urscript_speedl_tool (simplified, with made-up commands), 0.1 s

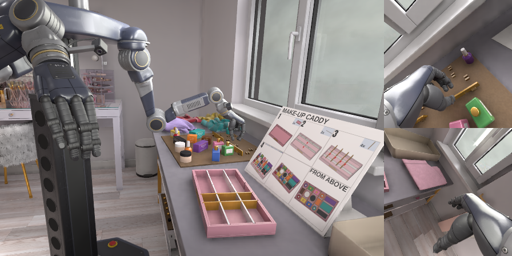R -196 130 412, 0 100 0, 68 0 -73, 96, tips 15 -12 123, 21 106 124, 4 106 125, -13 107 122, -28 104 102. L 223 325 1151, 0 100 -1, -96 0 -28, 15, tips 15 -32 125, 23 -62 126, 6 -62 125, -10 -41 66, -22 -39 60. Base. Camera 1143, 1 24 97, 100 -2 0

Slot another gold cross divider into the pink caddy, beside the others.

right: speedl(in_tool([0.000, 0.000, 0.000, 0.00, 0.00, 0.00]), a=5)
right: rq_move(0)
right: set_thumb([0.000, 0.000, 0.000])
right: set_index([0.000, 0.000, 0.000])
right: set_middle([0.000, 0.000, 0.000])
right: set_ring([0.000, 0.000, 0.000])
right: set_little([0.000, 0.000, 0.000])
left: speedl(in_tool([-0.005, -0.005, 0.045, 0.01, -0.04, -0.05]), a=5)
left: rq_move(214)
left: set_thumb([0.000, 0.000, 0.000])
left: set_index([0.000, 0.000, 0.000])
left: set_middle([0.000, 0.000, 0.000])
left: set_ring([0.000, 0.000, 0.000])
left: set_little([0.000, 0.000, 0.000])
set_base([0.000, 0.000, 0.00])
